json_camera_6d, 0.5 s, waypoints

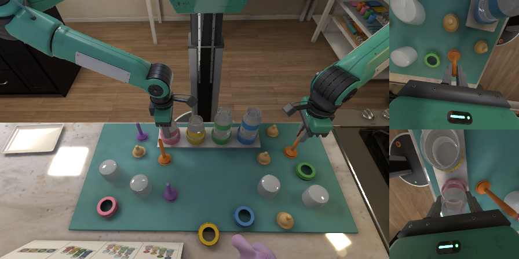R -91 -8 751, 3 60 80, -2 80 -60, 58. L 333 21 674, 2 60 80, 1 -80 60, 11. Base. Camera 668, -2 -60 -80
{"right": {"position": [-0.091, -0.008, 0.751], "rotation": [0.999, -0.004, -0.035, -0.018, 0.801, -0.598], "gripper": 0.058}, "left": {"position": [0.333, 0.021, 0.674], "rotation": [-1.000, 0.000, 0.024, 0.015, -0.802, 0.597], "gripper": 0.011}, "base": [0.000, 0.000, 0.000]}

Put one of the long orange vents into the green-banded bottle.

{"right": {"position": [-0.091, -0.007, 0.752], "rotation": [0.999, -0.004, -0.036, -0.018, 0.801, -0.598], "gripper": 0.076}, "left": {"position": [0.332, 0.021, 0.674], "rotation": [-1.000, 0.000, 0.024, 0.014, -0.801, 0.598], "gripper": 0.007}, "base": [0.000, 0.000, 0.000]}
